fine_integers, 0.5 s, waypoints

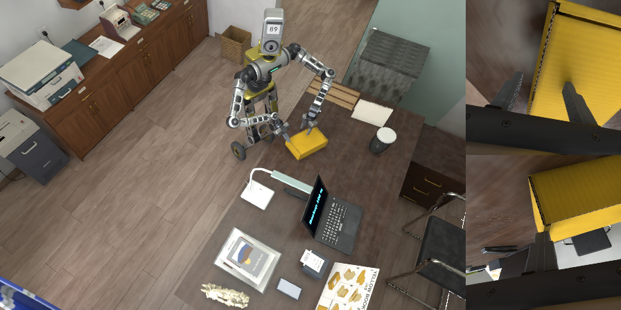R 470 -117 849, 77 13 -63, -7 99 12, 0. L 470 42 844, 5 -18 -98, 99 -10 7, 59. Base. Camera 1159 -1085 2540, -42 29 -86, 58 82 0
46956,-11676,84929,-170,22553,1766,0,47027,4233,84351,22090,19804,-1256,5949,0,0,0

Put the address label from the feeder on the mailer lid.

46769,-18067,89749,1367,23003,794,3000,50840,281,91046,21683,17413,1362,4049,-9,-9,0
